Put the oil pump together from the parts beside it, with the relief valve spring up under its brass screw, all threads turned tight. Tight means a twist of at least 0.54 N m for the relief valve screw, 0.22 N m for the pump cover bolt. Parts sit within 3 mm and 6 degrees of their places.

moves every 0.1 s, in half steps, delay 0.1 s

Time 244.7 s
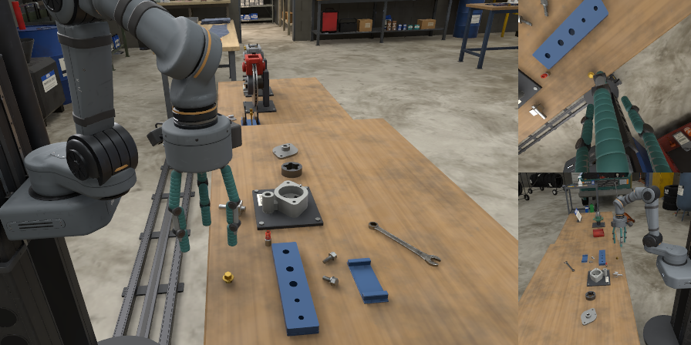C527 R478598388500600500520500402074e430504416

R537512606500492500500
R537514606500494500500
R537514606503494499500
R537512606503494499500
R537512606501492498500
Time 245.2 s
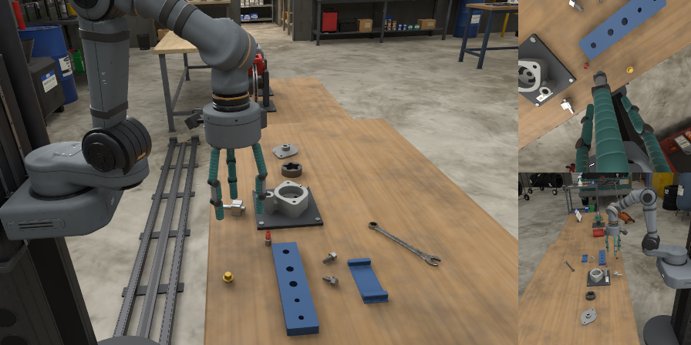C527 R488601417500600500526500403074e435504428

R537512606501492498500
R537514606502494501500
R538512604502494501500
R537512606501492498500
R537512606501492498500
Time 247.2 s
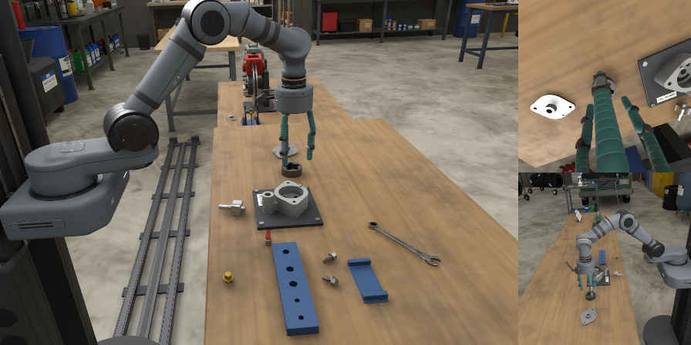C527 R519616502500600500544500410074e470523476

hold
hold
R497514503
R494528504
R494530504
R497524501
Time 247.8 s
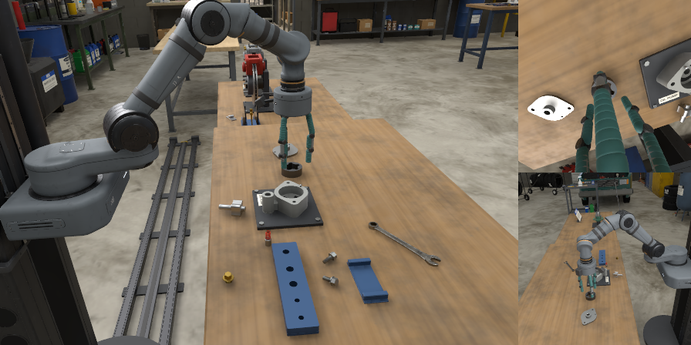C527 R518619502500600500544500410074e470523477

R498518499
R500512500
hold
hold
R500500500500498500480
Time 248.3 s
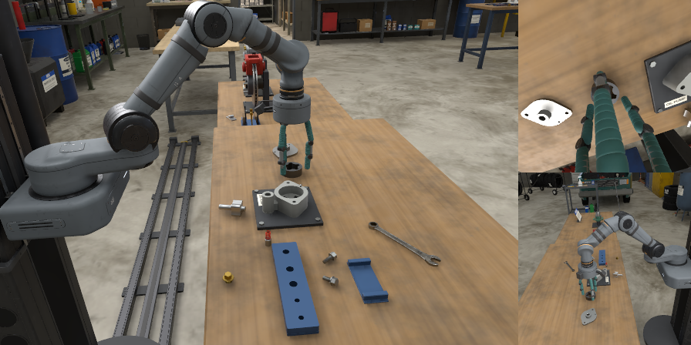C527 R518623502500600500544500410074e471524477

hold
hold
hold
hold
hold
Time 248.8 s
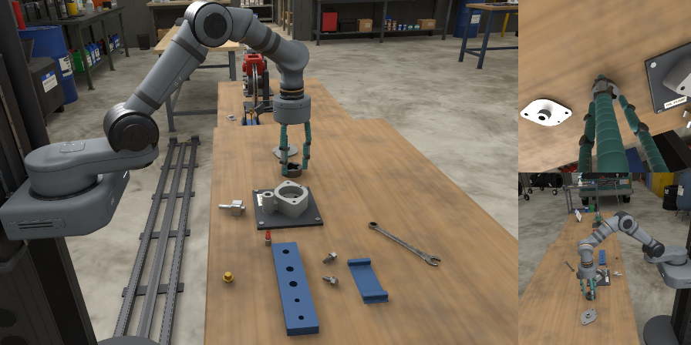C527 R518623502500600500544500410059e471524477

R500500500500500500493
R500500500500500500504
hold
hold
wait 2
R499478497
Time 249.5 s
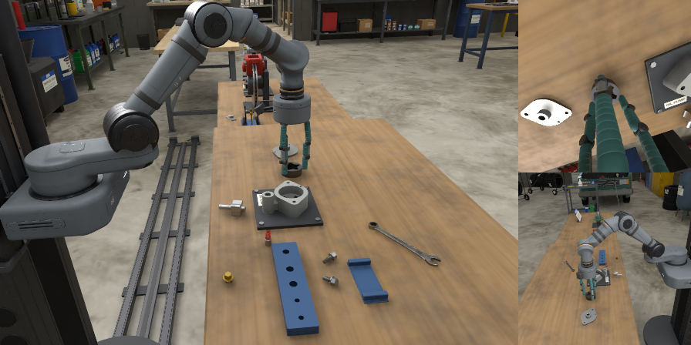C527 R518623502500600500544500410059e471524477

R500458491
R499448473500502500500
R497448451
R495458426
R495468406
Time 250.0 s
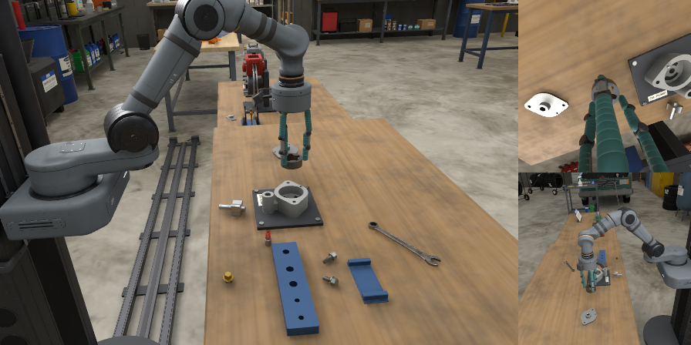C527 R518613495501600500544500410059e467520472

R493474396
R493476392499502502500
R493478390
R494480395
R494490414
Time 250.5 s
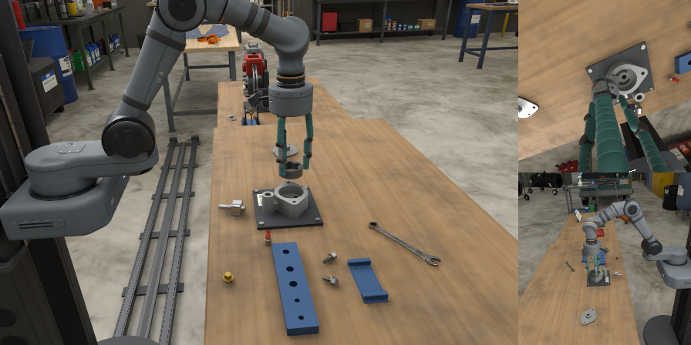C527 R516606467500600500543500410059e462513455

R496502439
R498512469
R500516489
R500512500
R499504502500502500500
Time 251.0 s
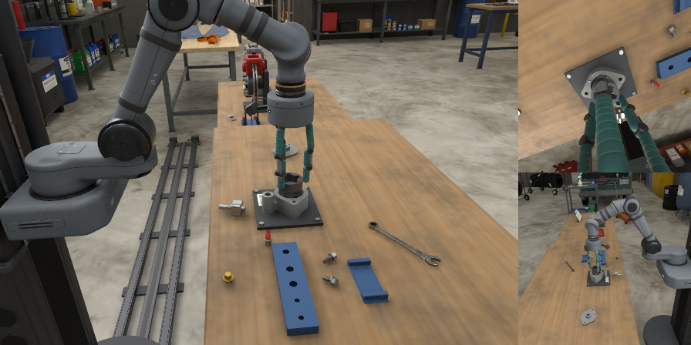C527 R515608455500600500543500410059e460512447

hold
hold
hold
R500500500500498500500
R502506501
R504510502500498500500
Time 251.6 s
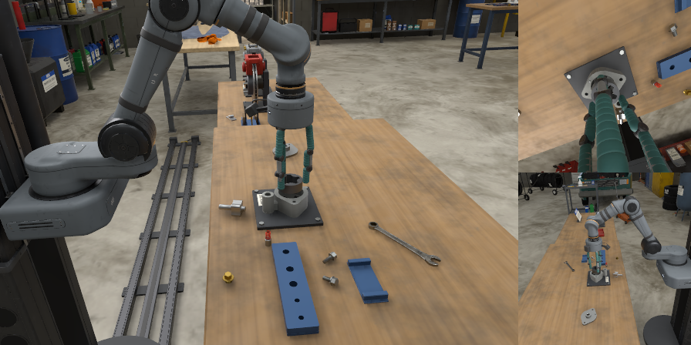C527 R515609456500600500543500410059e461512448

R503510503500496500500
R501508503
R500508500
R500510500
R500510500
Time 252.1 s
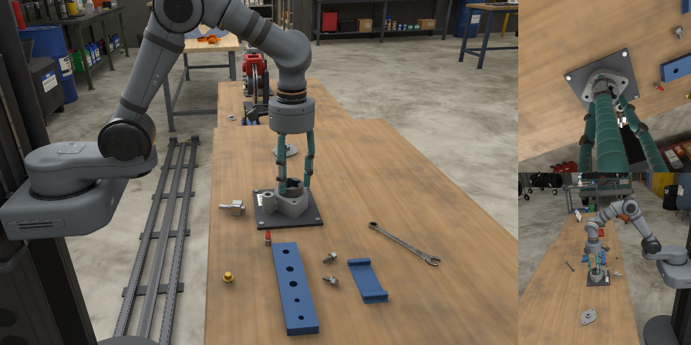C527 R515612456500600500545500411059e462513448

R500510500
R500510500
R500510500
R500508500
hold
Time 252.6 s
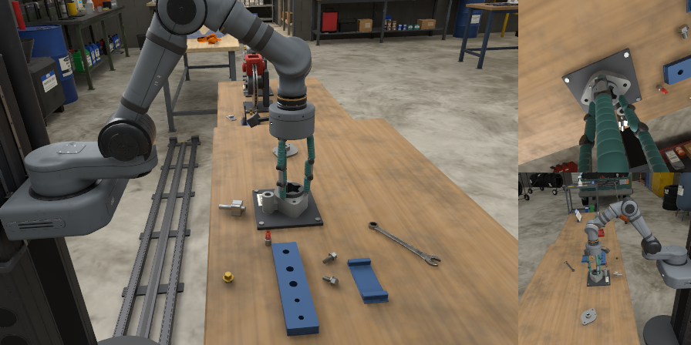C527 R515615456500600500545500410059e464513448

hold
hold
R500500500500500500510
R500500500500500500509
hold
hold
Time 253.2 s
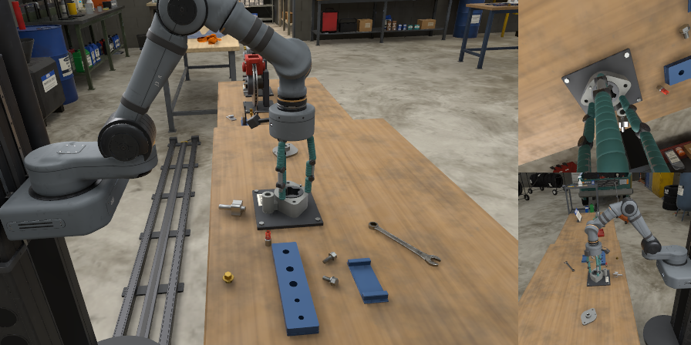C527 R515615456500600500545500410068e464513448

R498496499
R498486499
R494476499498498499500
R487468499496492498500
R469472497495478496490
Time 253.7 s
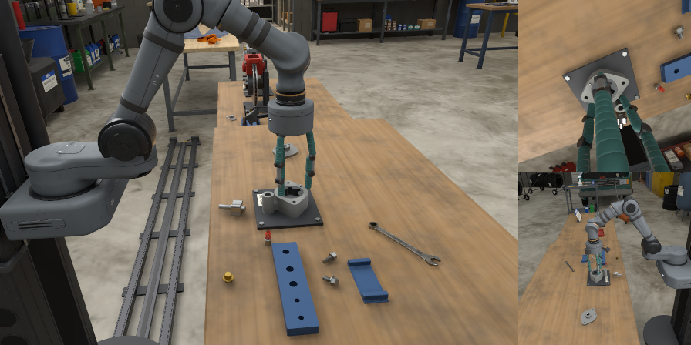C527 R514612456500600499546499411068e462512448

R444482493492464494500
R419492491488448493500
R401500492487436490500
R391506489487430485500
R387508488489428484500
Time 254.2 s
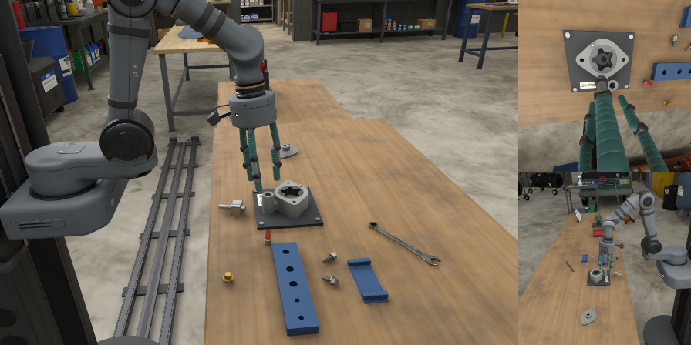C527 R495609454511599493579487440058e442505447

R413508490492442488500e397502446
R458508492495468496500e468504438
R485508495499486502500e516498437
R486508498501494503500e525496443
R480506500500494500500e512498462
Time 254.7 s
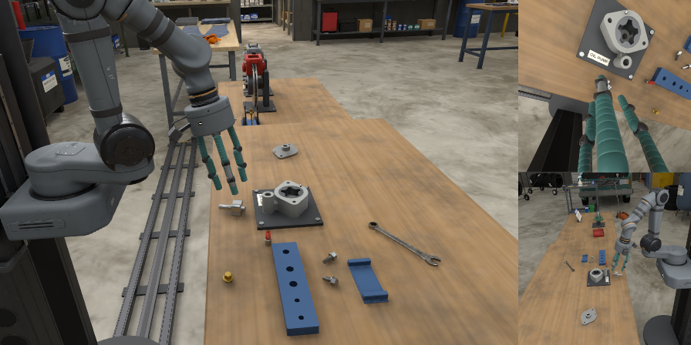C527 R480610452522597494594477474058e422504432

R482504501500494500500e503500477
R488506503500492500500e498500484
R489506500501492498500e498500484
R488506497501492498500e500498485
R487506499500492500500e502498486
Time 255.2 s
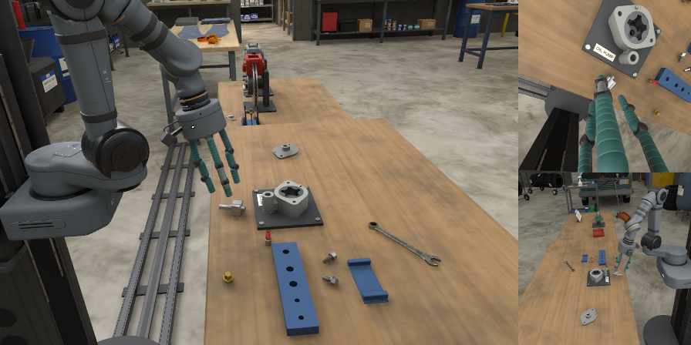C527 R476612452525597495595475480058e423504425

R488510501500494500500e505500489
R493520501500496500500e512500499
R498524499e516500507
R500516500e513500506
hold
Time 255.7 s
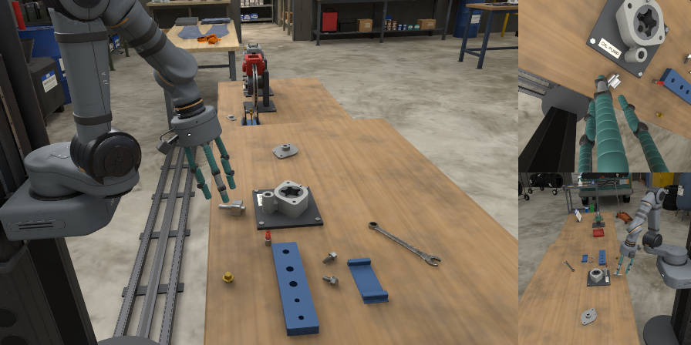C527 R474616452525597495595474484058e425504424

hold
R500500500
hold
hold
R498506499500500500469
R495514498
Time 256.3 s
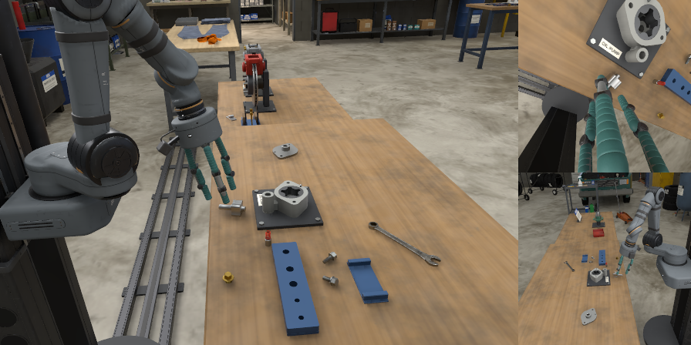C527 R474616452525597496595475484058e426504424

R492524499
R492528499500502500500
R495528498
R496524498
R498518499
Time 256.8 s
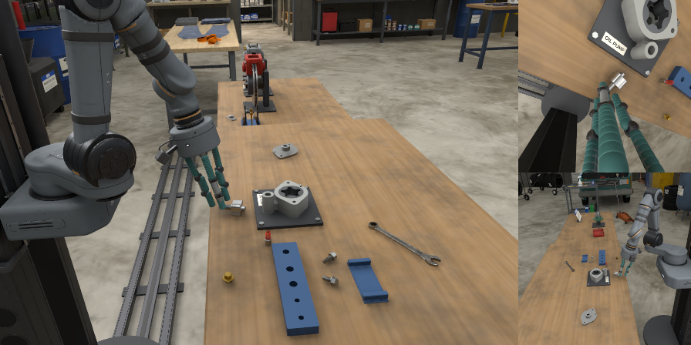C527 R472622452525597495595474483027e429505428

R500512500502500501480
R500506500
R500504500501500498500e499504497
Re497504497
R500500500500500500500
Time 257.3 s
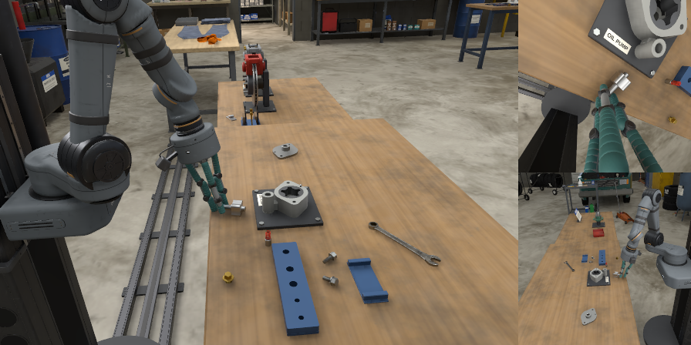C527 R472625452525597496595474483017e431506429

hold
hold
hold
hold
hold
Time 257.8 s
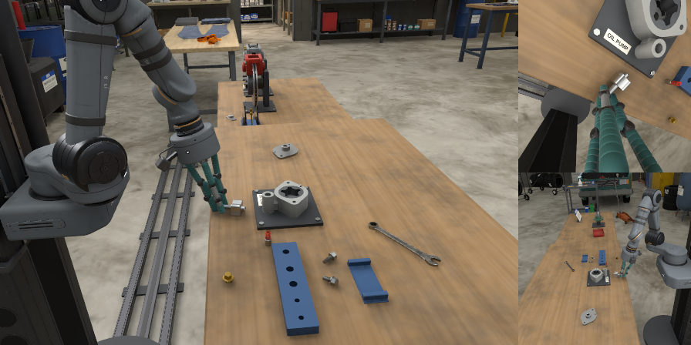C527 R472625452525597496595474483015e430506429

hold
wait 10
R500490500
R501476498
R505450498500504504500
R512430499502510510500
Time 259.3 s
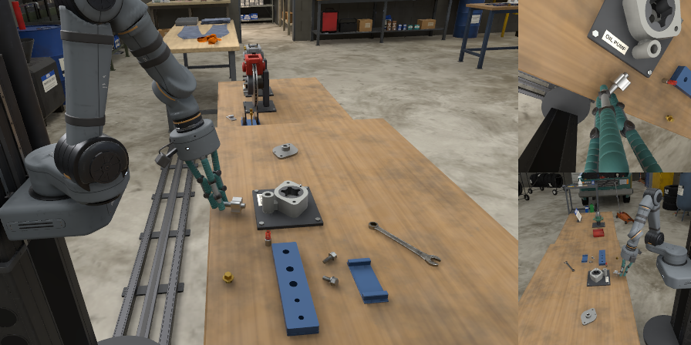C527 R472622451525597496595475483015e429505427

R520430500504520521500
R529438499508528532500
R540450502515536541500e563516510
R549456502519542547500
R552462501525546548500
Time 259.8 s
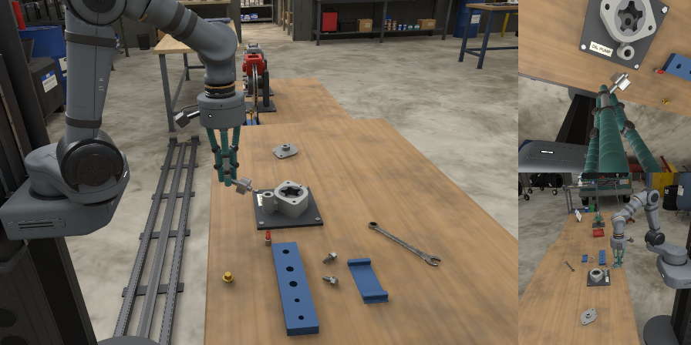C527 R481604452491599504589510455015e439507425

R553464504531548544500
R553468504534548543500
R553472504537546540500
R555482504541546535500
R557488505545548533500
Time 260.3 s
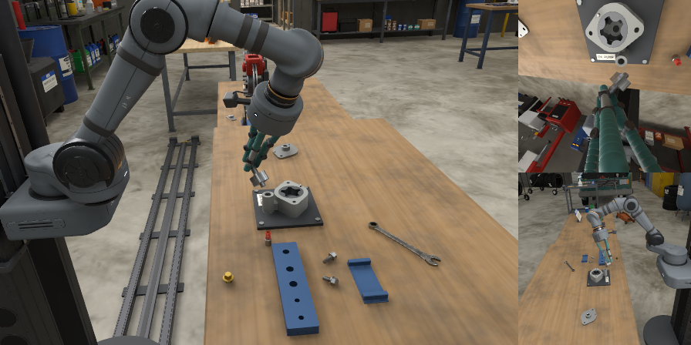C527 R494596453465584541555554436015e460517420

R557492503548548530500
R557494503550548526500
R559496504551548522500
R558500501549546517500
R548510499541538511500
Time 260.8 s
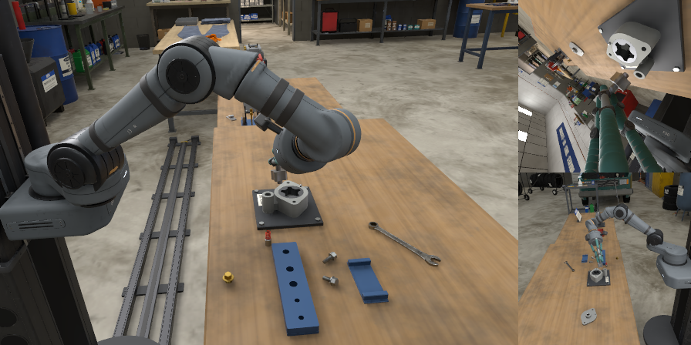C527 R509594454476546586513589456015e474532403

R533522499530528507500
R517528501515516505500
R506528501504506502500
R500518500
hold
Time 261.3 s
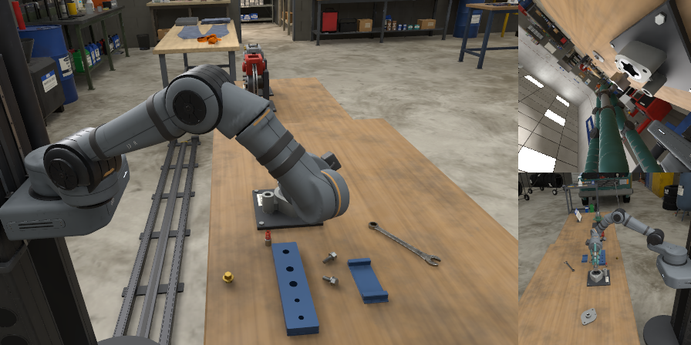C527 R516600454490528595503596472015e478542396

hold
hold
hold
R500500500
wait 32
R500504500502500501500
R500508500
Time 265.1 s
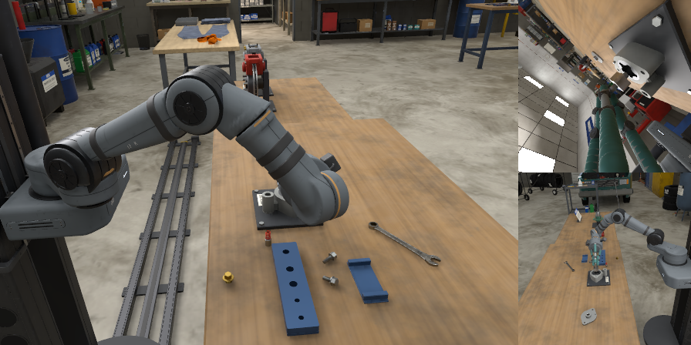C527 R515601454490529595503596471015e478542396

R500510500504500500500
R500510500
R500510500504500502500
R502510501
R502510501502500501500
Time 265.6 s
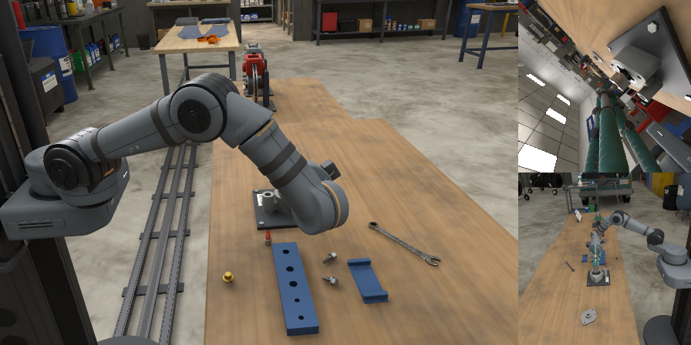C527 R516603454490526596503597474015e480546395

R500510500
R500510500
R500510500
R500512500
R500512500
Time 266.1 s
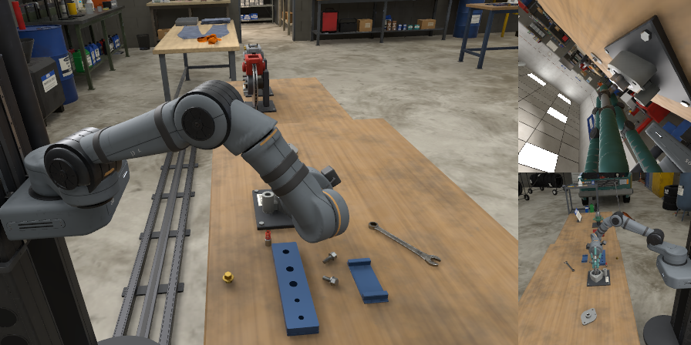C527 R516606454490525596502597475015e481548395

R500510500
R500510500
R500510500
R500512500
R500510500
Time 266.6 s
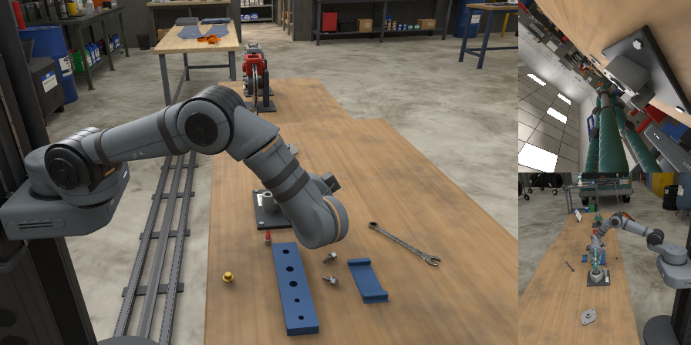C527 R516610454490525596502597475015e482550395

R500506500
hold
hold
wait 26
R500502500500500500513
hold
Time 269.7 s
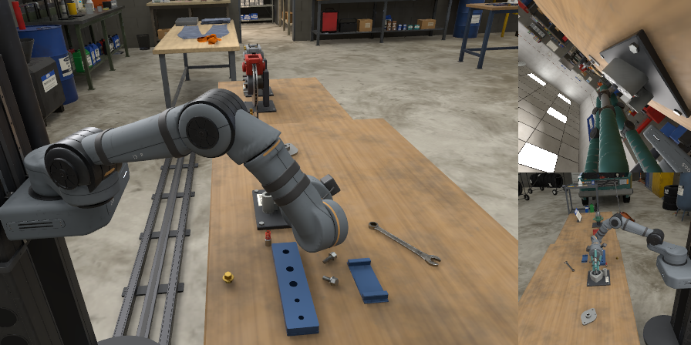C527 R516611454490525596502597475015e482551395

hold
hold
hold
R499496497
R501488494
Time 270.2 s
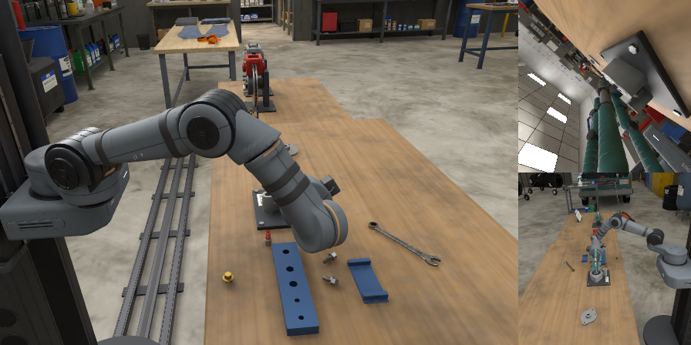C527 R516611454490525596502597475028e482551395

R501472494
R502452496498500499518
R499446513492502499500
R499450537483504499500
R499468567475506498500
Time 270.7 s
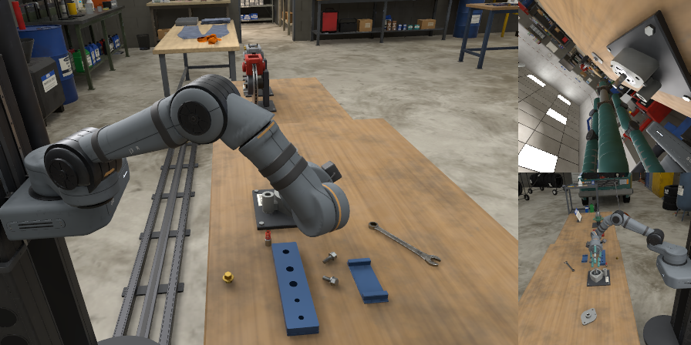C527 R516602454491527596503596473033e479544396

R500490590464510497500
R501504603460512498500
R499508607457512499500
R499512607454512500500
R499514607454512500500
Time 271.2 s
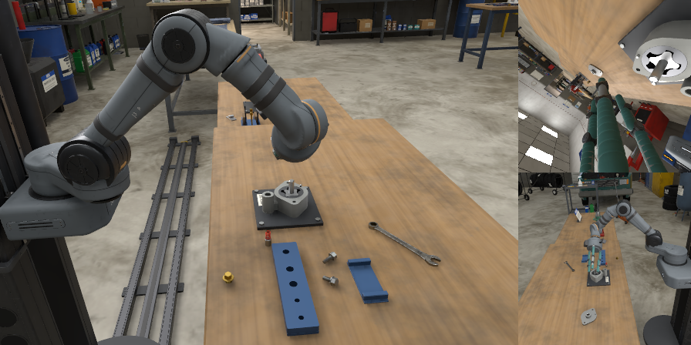C527 R516599477499557582500582443047e469522418

R499512607454512501500
R499510607454514501500
R501510607455514502500
R501510607455514502500
R501510607455512504500
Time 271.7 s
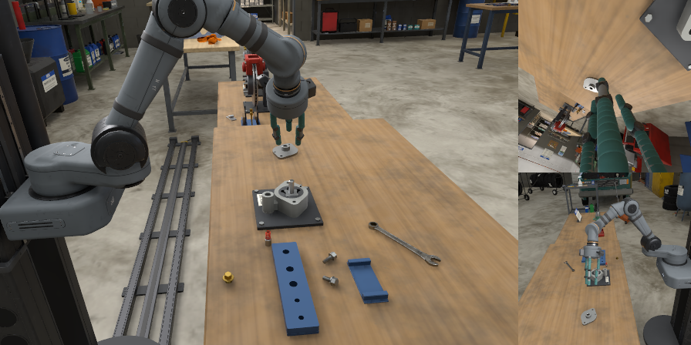C527 R516602506504586551491551415046e463514448

R499510607454514506500
R500512596458514506500
R500514581465512504500
R500518565470510504500
R500534546477508503500
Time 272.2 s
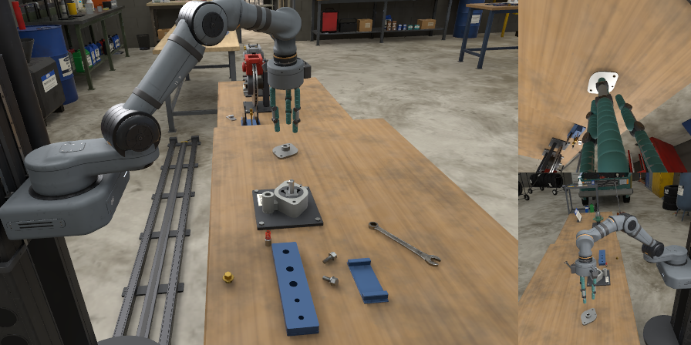C527 R516605533503599515480515403047e468526486

R500550530486504503500
R501548512493502501500
R502536501
R501520498
hold
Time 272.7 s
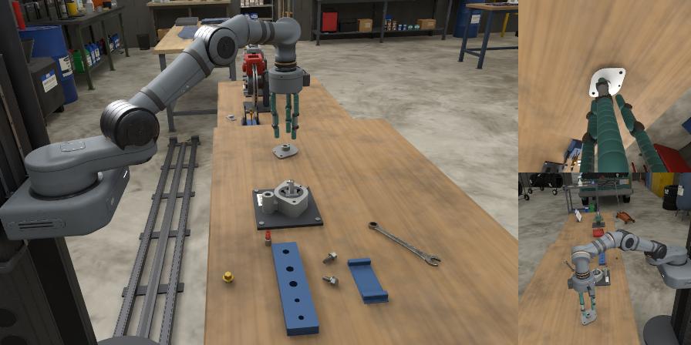C527 R516615541501600502476502403047e471539500

hold
hold
R496518498501500503496
R495534498
R497536497
